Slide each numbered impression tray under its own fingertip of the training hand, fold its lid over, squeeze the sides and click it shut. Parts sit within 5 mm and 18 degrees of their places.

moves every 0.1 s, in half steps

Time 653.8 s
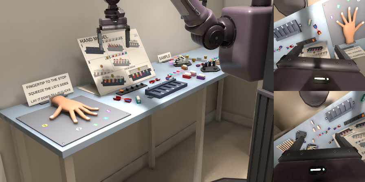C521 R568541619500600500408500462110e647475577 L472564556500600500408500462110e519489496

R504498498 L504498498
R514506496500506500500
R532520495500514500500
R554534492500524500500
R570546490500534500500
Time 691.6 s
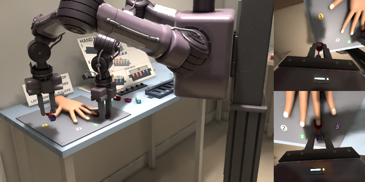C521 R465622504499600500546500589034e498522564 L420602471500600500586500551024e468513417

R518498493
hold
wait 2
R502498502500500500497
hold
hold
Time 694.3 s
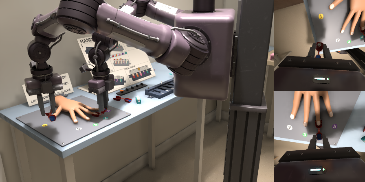C521 R462614506500600500546500589020e500518565 L420602471500600500586500551024e468513417

R473496517
R473504517
R476510515
R480514513
R484518511
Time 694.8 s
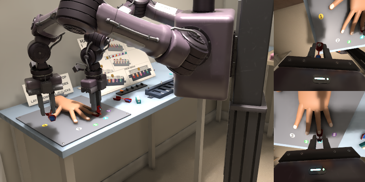C521 R454615510500600500545500589020e499519564 L420602471500600500586500551024e468513417

R490518508
R494518506
R496514504
R500510502e498500492
R502508500e498500494
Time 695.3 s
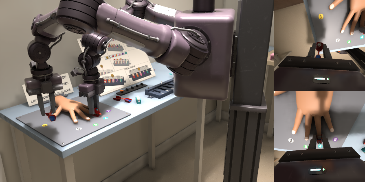C521 R452620511500600500546500589020e498521563 L420602471500600500586500551024e468513417

R502506500
R502504500
hold
hold
R502504502500500500510
hold
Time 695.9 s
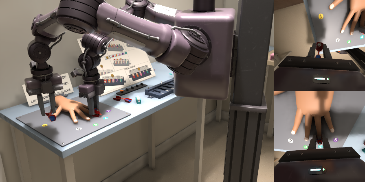C521 R452621511500600500546500589020e498522562 L420602471500600500586500551024e467513417

hold
hold
hold
R504496500
R506488500
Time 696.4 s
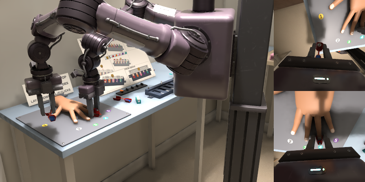C521 R452621511500600500546500589030e498522562 L420602471500600500586500551024e468513417

R508476500
R506476500
R504488500
hold
hold
R502498502500500502495
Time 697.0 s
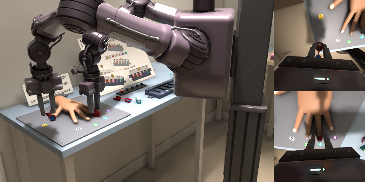C521 R453618510500600500546500589030e499520563 L420602471500600500586500551024e467513417

hold
hold
hold
R502498500500500500495
hold
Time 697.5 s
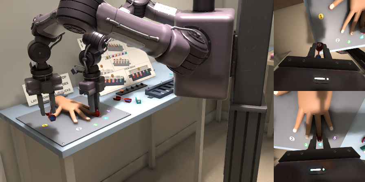C521 R453617510500600500546500589020e499520563 L420602471500600500586500551024e468513417

R504498502500500500497
hold
R502504502
R500510502
R502510502500500500495
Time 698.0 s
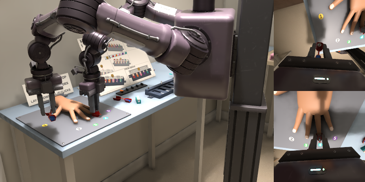C521 R453619511500600500546500589017e499520563 L420602471500600500586500551024e468513417

hold
hold
R504502500
R504502500500500500495
R502502502
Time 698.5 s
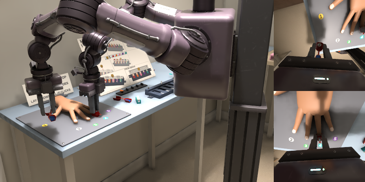C521 R453619511500600500546500589015e498521563 L420602471500600500586500551024e468513417

R502504502
R502506502
R502508502
R502510502
R502510502
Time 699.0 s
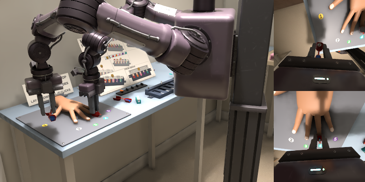C521 R452619511500600500546500589015e498521563 L420602471500600500586500551024e467513417

hold
hold
R502504502500500500510
R502500502500500500516
R502498502
hold
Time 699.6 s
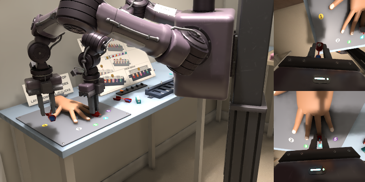C521 R452619511500600500546500589018e498521563 L420602471500600500586500551024e467513417

hold
R504496502 L506498502
R504480502 L520498511500502500500
R504460502 L539498521500504500500
R506436510 L557496530500508500500
